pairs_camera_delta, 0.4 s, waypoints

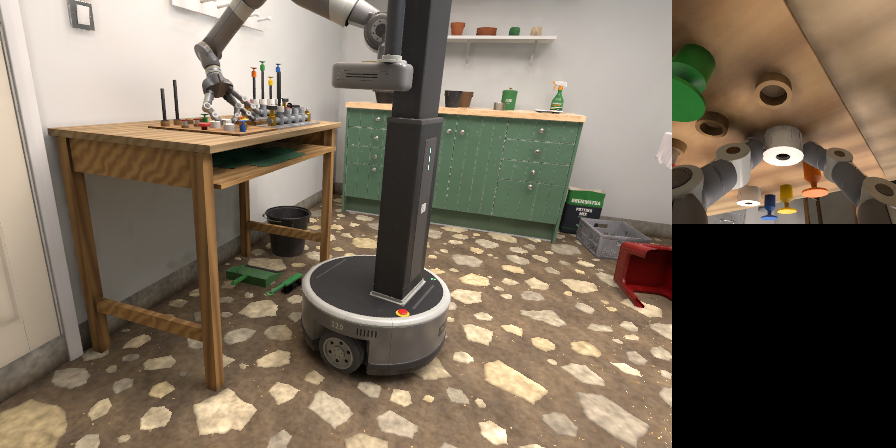R -420 -402 1525, 27 96 -9, 83 -18 53, 32, tips 0 -30 175, 30 122 159, 0 26 177, -30 123 159. Base. Camera 999, 5 -95 -32

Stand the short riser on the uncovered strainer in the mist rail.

position x=+1 y=-19 z=-6 grip=-16 thumb thumb_x=+0 thumb_y=+18 thumb_z=-6 index index_x=+0 index_y=-12 index_z=+10 middle middle_x=+0 middle_y=-27 middle_z=-10 ring ring_x=+0 ring_y=-13 ring_z=+10 | base forward=+0 left=+0 turn_left=+0.0
